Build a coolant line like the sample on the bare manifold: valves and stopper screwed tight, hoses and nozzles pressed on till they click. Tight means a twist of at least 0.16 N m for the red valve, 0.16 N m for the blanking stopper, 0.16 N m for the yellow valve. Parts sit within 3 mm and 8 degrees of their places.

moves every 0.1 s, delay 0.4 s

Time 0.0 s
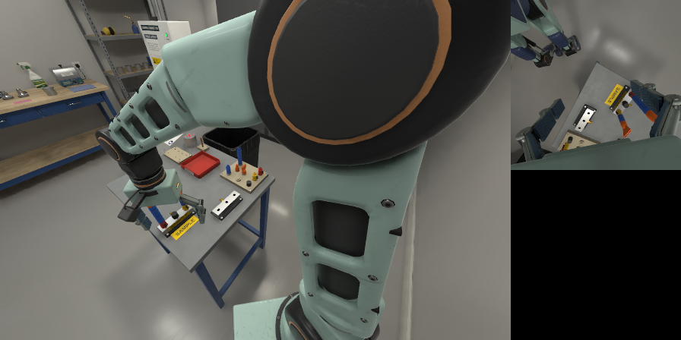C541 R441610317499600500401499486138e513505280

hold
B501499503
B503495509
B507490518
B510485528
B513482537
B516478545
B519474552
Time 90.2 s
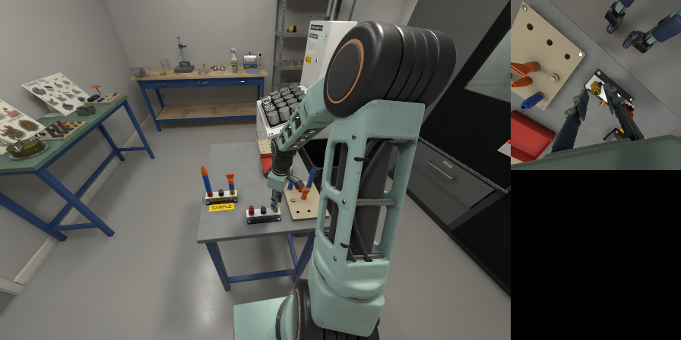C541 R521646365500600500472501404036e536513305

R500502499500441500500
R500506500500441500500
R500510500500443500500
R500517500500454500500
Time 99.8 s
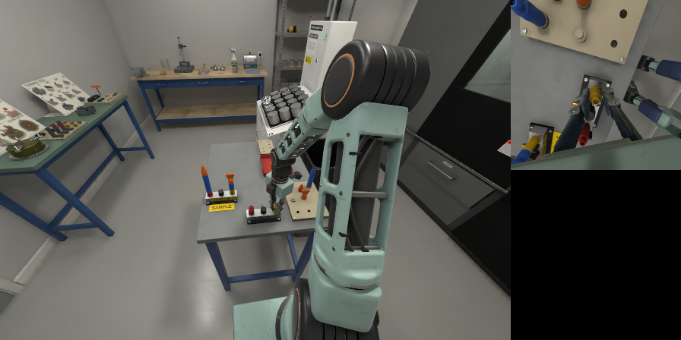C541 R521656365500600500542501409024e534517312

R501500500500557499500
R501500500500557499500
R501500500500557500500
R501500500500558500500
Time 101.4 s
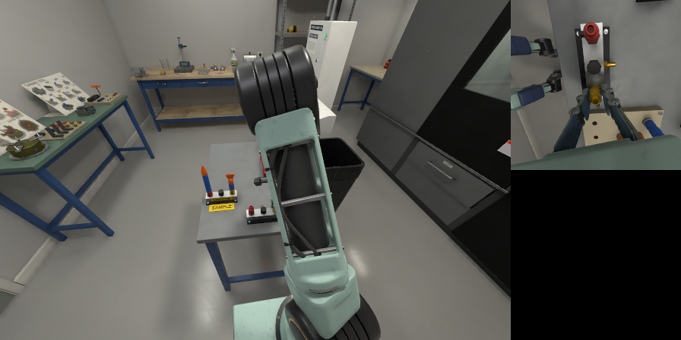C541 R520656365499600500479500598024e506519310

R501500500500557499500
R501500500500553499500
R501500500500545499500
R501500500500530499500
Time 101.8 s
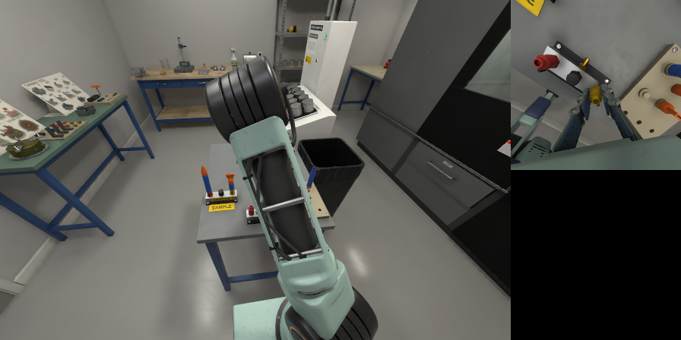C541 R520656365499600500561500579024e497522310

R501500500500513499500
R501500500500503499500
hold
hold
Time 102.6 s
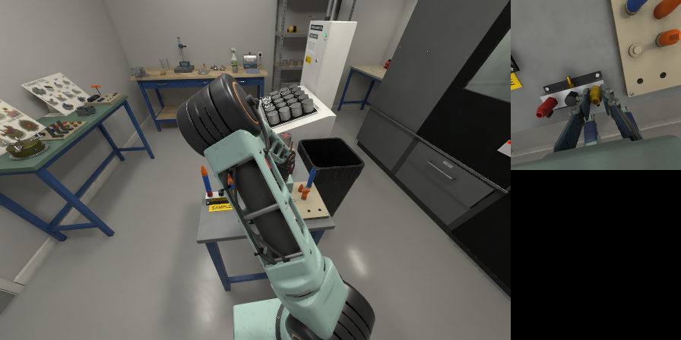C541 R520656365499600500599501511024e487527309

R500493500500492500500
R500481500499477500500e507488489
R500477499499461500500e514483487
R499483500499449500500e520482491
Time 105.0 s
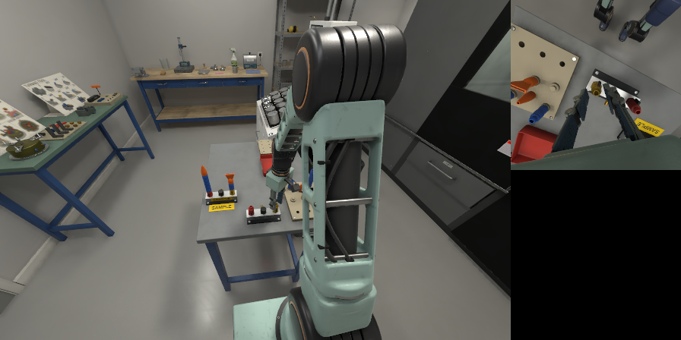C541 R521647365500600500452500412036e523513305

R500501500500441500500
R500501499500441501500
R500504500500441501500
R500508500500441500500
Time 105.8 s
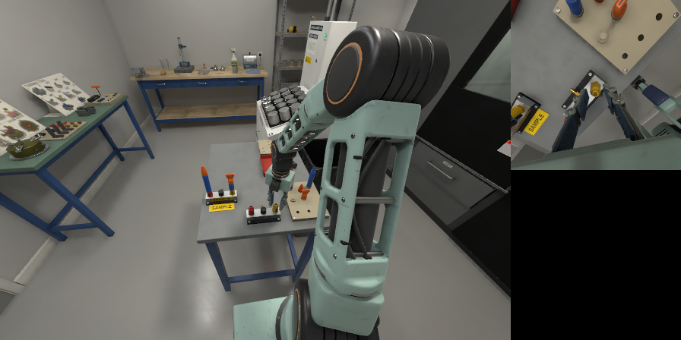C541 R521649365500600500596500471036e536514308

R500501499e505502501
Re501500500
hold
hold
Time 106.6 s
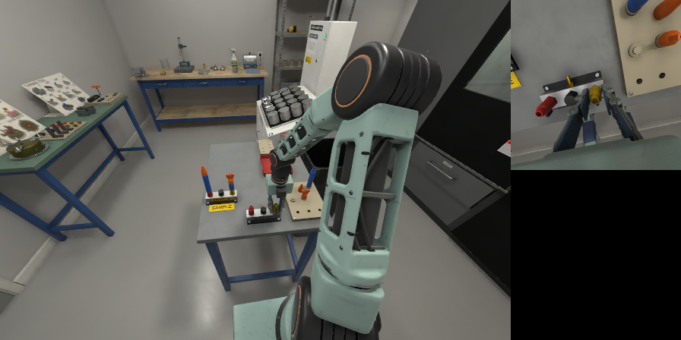C541 R521656365500600500599500512024e541518313

R501500500500511500500
R501500500500529500500
R501501500500545500500
R501501500500553500500
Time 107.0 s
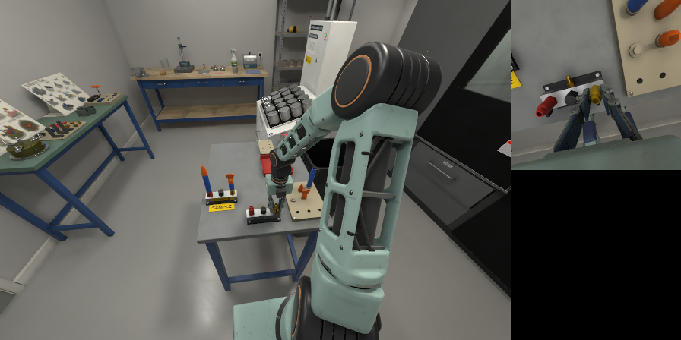C541 R521656365500600500599500512024e541518313

R501501500500556500500
R501501500500557500500
R501501500500557500500
R502501500500557500500
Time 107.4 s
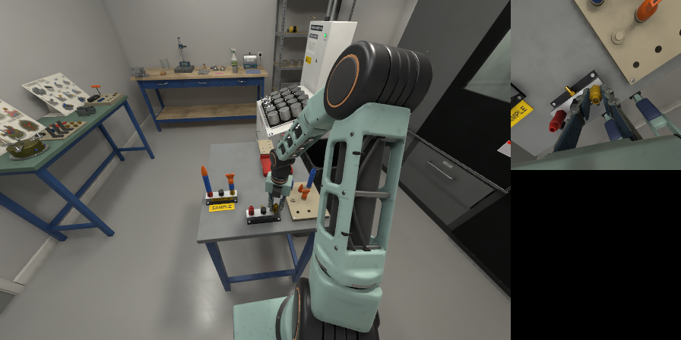C541 R521656365500600500593500464024e537517313

R502501500500558499500
R502501500500558499500
R502501500500557499500e479500498
R502501499500557499500
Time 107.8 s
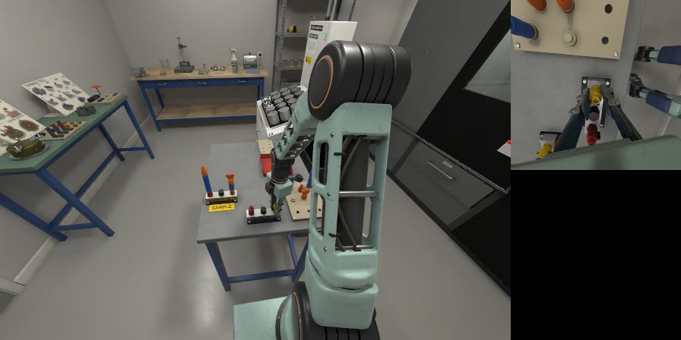C541 R521656365500600500535500407024e531517312

R502501499500558499500
R502501499500558499500
R502501499500558499500
R501501499500558499500
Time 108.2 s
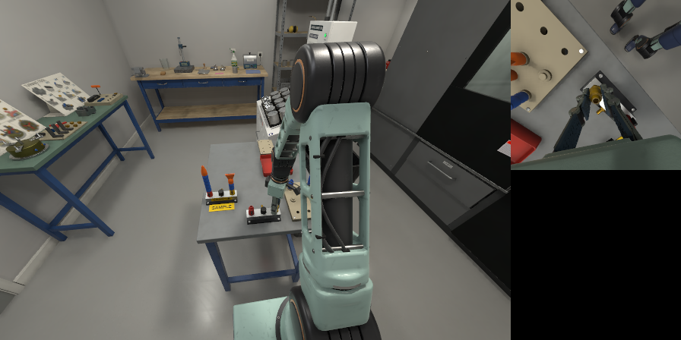C541 R520656365499600500453500412024e523516311

R501501499500557499500
R501501499500557499500
R501501499500557499500
R501501499500558499500e475506499
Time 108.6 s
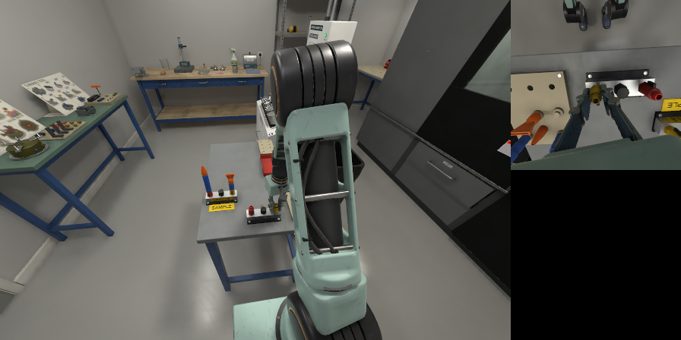C541 R520656365499600500401499489024e514517311

R501501499499558499500
R501501499499556499500
R501501499500557499500
R500501500500556499500
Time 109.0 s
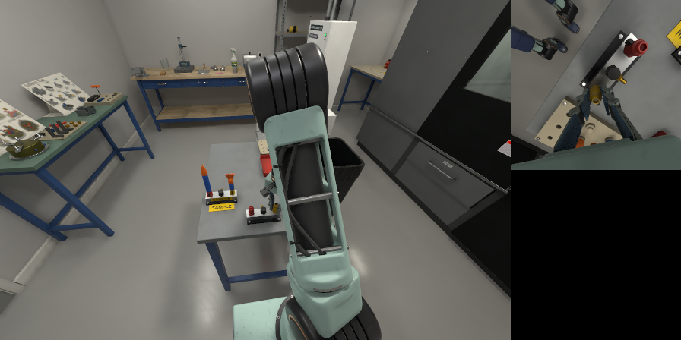C541 R520656365499600501420499559024e509518310

R500501500499557499500
R501501500500557499500
R501501500500557499500
R501501500500556499500
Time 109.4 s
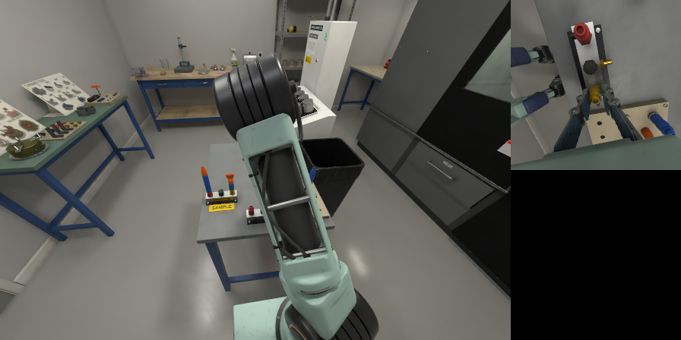C541 R520656365499600501492499600024e499521310

R501501500500553499500e475516500
R501501500500546499500
R501500501500535499500
R501500501500524499500
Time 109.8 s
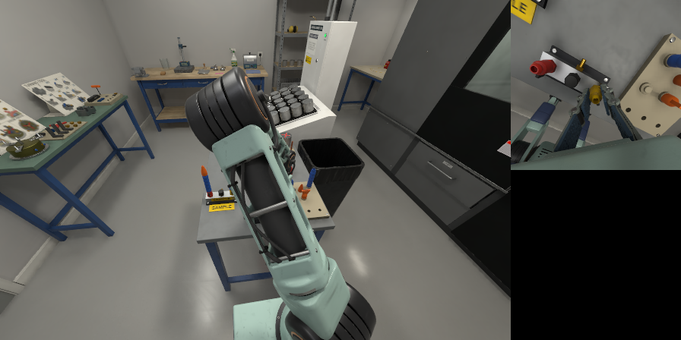C541 R520656365499600501569500572024e490525309

R501500501500517499500
R501500501500515499500
R501500501500512500500
R501500501500508500500
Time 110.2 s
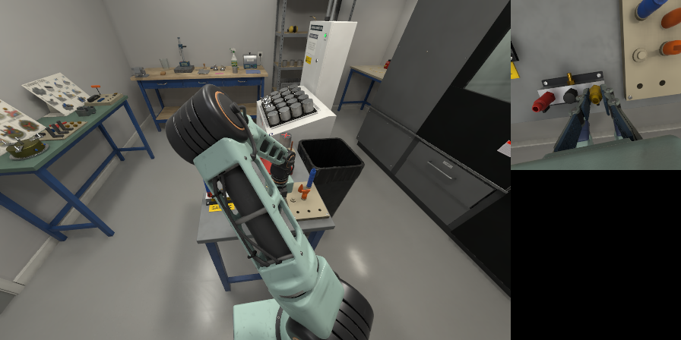C541 R520656365500600501598500519024e482531309

hold
hold
R501500500500504500511
hold
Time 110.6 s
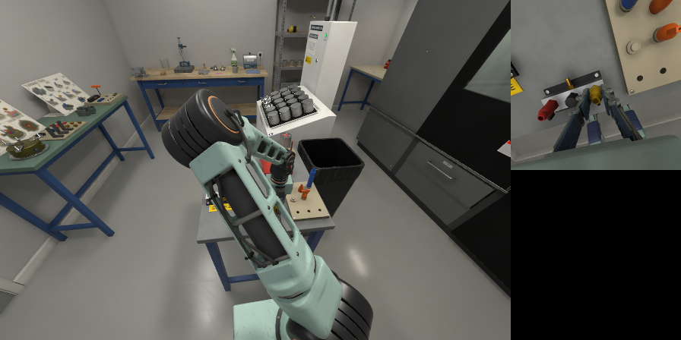C541 R520656365500600500600500504024e480532309

hold
hold
hold
hold
R500487500
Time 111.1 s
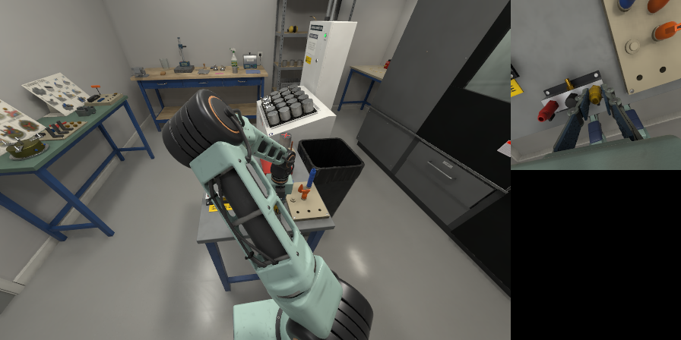C541 R520656365500600500600500502032e480532309

R500473500
R500461501500498500500
R502457504500494499500
R508459513500482500500e512486490
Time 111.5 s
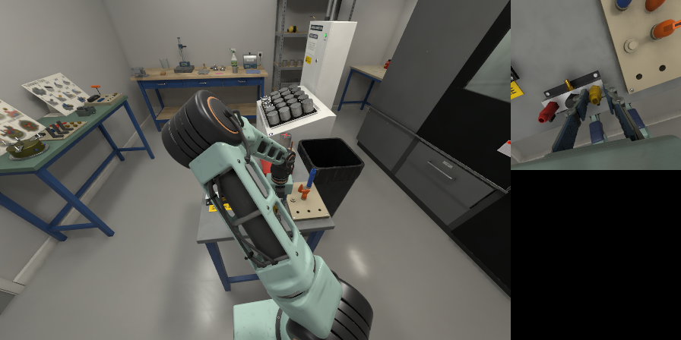C541 R520656365500600500600500500036e480533309

R514467521499468500500
R519480529499457500500
R521494533499451500500
R522502534499449500500
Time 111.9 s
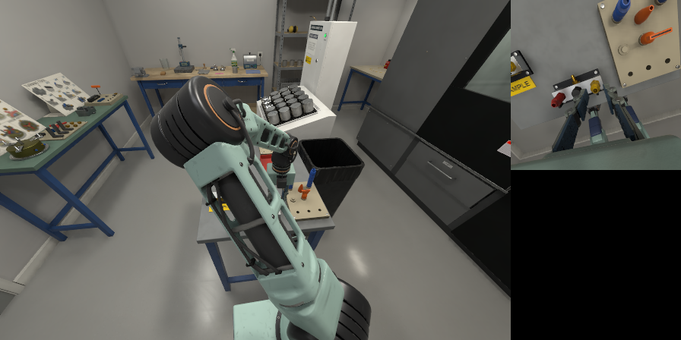C541 R521639366500600501600500507036e483524301

R521505534500449500500
R521505533501448501500
R521506533500449501500e525512527
R521509533500449500500e524515527
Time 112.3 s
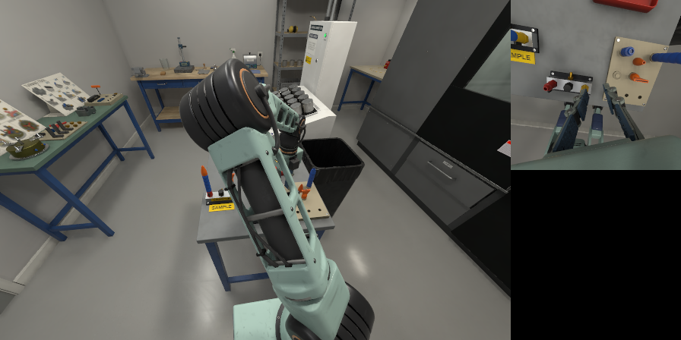C541 R528631377500600500580500560036e492523307

R520512532501452500500e525515525
R514514522501467501500e518512518
R507515510501483501500e509509511
R501511504501493500500
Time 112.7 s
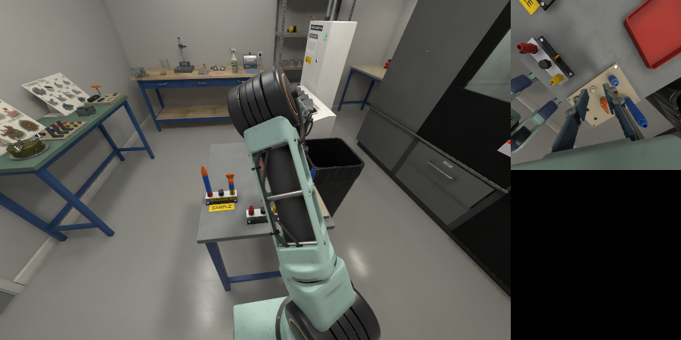C541 R537634392500600499516501599036e504527320

R500505501
hold
hold
hold
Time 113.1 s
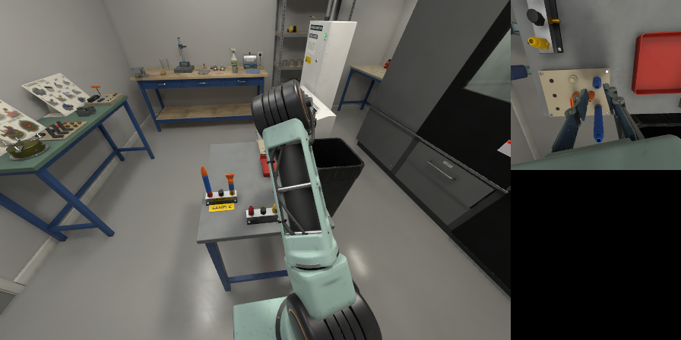C541 R543640401500600499465501594036e511534329

R498510500
R497521500
R498528499
R500527500
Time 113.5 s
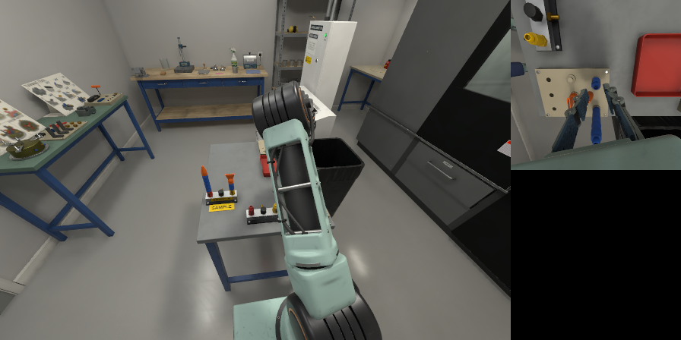C541 R543641402500600500463500593036e511534329

R500524499
R499519500
R500510500
R500503500
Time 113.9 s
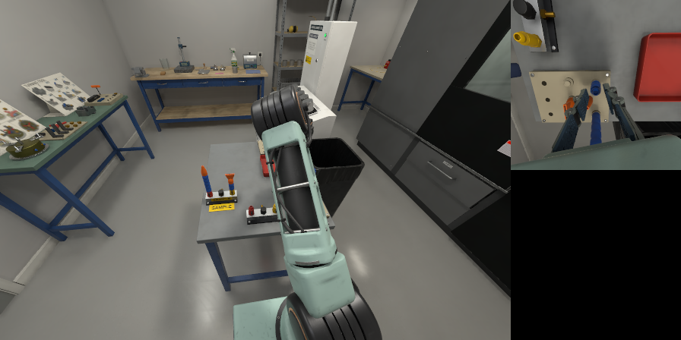C541 R543648402500600500463500593036e511537331

hold
R500500500500500500464
hold
hold
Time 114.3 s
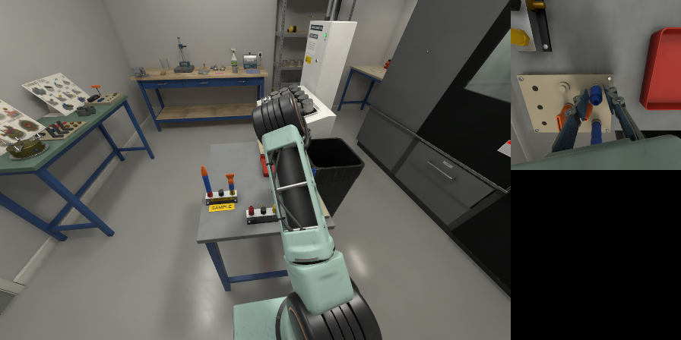C541 R542657402500600500463500593036e511541334

hold
hold
hold
hold
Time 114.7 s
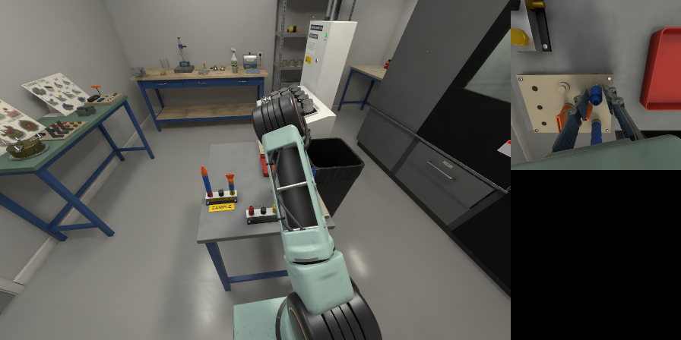C541 R542657402500600500463500593024e511541334

hold
R499485499
R497471495
R490466483
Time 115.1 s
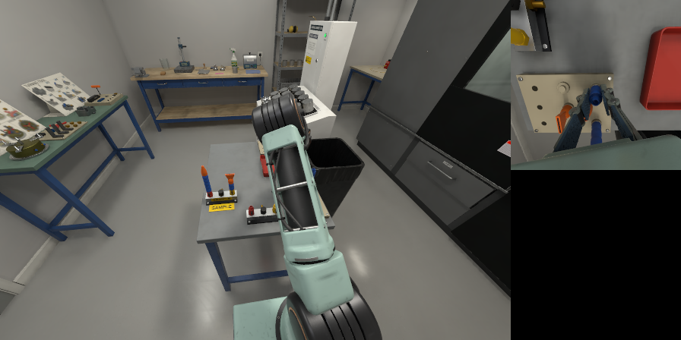C541 R542657402500600500464500593023e511541334

R483470472
R478475464
R476481459
R475485458
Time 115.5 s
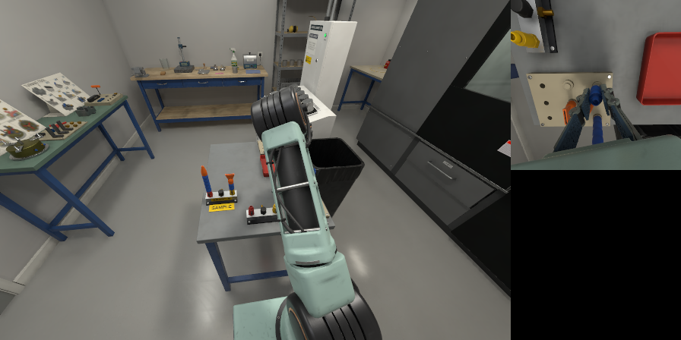C541 R541649400500600500463500593023e511537331

R474486458
R474491458499499500500
R476498460
R485508474
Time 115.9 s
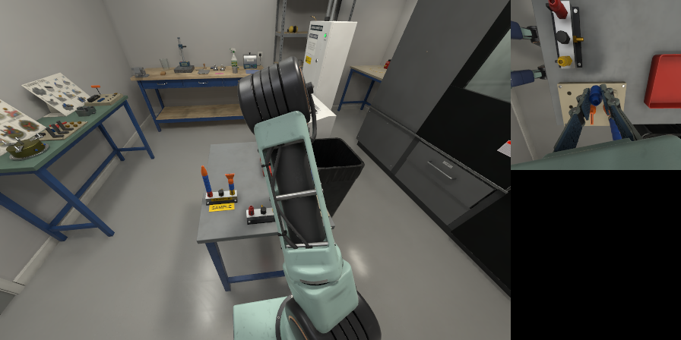C541 R532639384500600501464499593023e507523316

R493516488e493503500
R498514497
R499506499
R500501499
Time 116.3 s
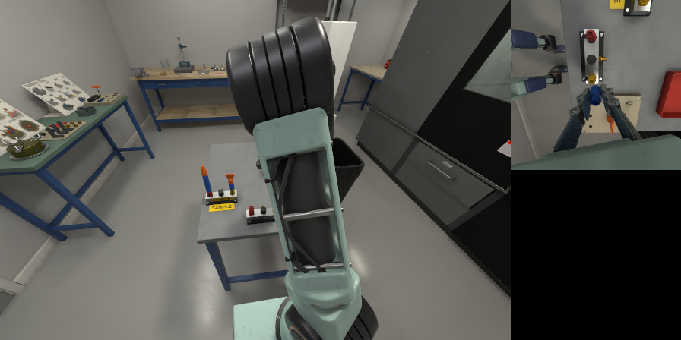C541 R522636367500600501463499593023e505513300

hold
R500501500
hold
hold
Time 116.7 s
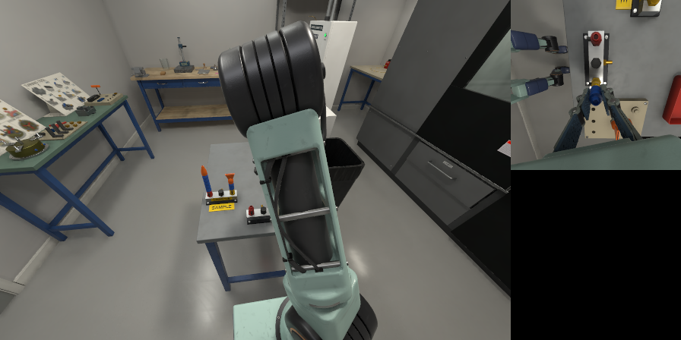C541 R521640365500600500463500593023e503514300

hold
R498506500
R497511500
R499512501
R500509500
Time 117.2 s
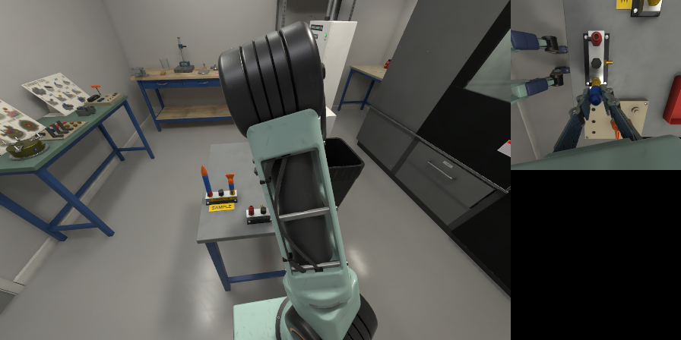C541 R521641365500600500463500593023e504514300

R500509500
R499509500
R499509500
R499512500
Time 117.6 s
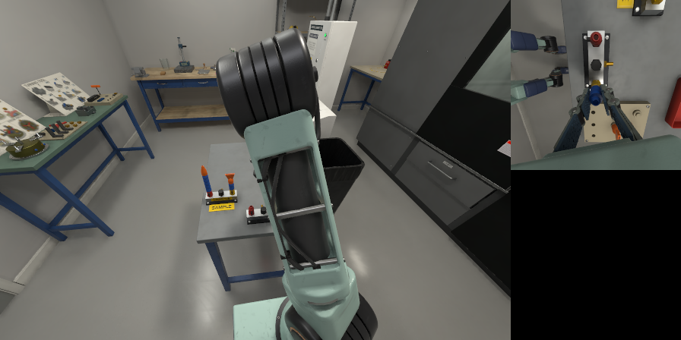C541 R520644365500600500463500593023e503516302

hold
R499511499
hold
hold
